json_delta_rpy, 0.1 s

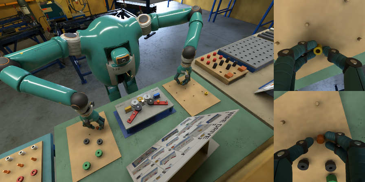R 402 -289 22, 0 0 -100, 38 92 0, 22, tips 0 -20 145, 12 19 146, -12 19 147. L 364 336 17, 0 0 -100, -54 -84 0, 10, tips 0 14 146, 12 -13 147, -12 -14 147. Base. Camera 809 -193 650, -62 26 -74, 46 89 -7

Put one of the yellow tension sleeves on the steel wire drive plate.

{"left": {"grip": 0.00, "thumb": {"thumb_x": 0.0, "thumb_y": -2.6, "thumb_z": 0.3}, "index": {"index_x": 0.0, "index_y": 1.6, "index_z": -0.7}, "middle": {"middle_x": 0.0, "middle_y": -2.4, "middle_z": 0.2}}}
